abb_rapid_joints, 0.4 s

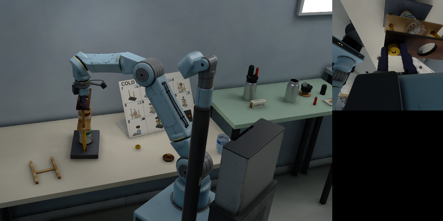R joints -1 33 13 72 -35 91 -81, 626 82 293, -1 -1 -100, 93 -38 0, 25. Torso joints 418. Base. Camera -628 1089 1159, 54 -69 -49, -76 -64 6
MoveAbsJ [-0.9,32.9,12.8,72.4,-34.6,90.8,-81.1], vmax, fine, tool0;
g_MoveTo 24.8;
Set_torso [417.7];
Set_base [0.0,0.0,0.0];

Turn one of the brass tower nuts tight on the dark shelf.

MoveAbsJ [-7.6,33.5,2.1,70.5,-28.5,91.1,-34.9], vmax, fine, tool0;
g_MoveTo 0.4;
Set_base [-0.1,-0.1,0.0];
